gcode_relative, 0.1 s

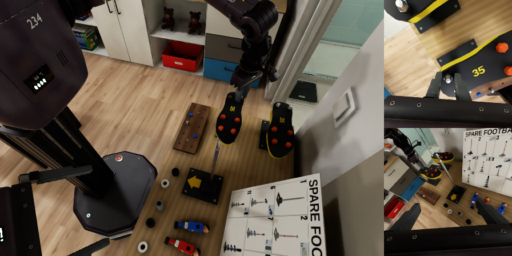R 370 -241 334, 53 64 -56, 56 -76 -33, 110. L 598 274 149, 0 0 -100, -60 -80 0, 24. Base. Camera 551 -282 669, -15 57 -81, 97 25 0

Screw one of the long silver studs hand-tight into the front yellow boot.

T2 G91 G1 X0.0 Y0.0 Z0.0 A0.0 B0.0 C12.4 S24.2
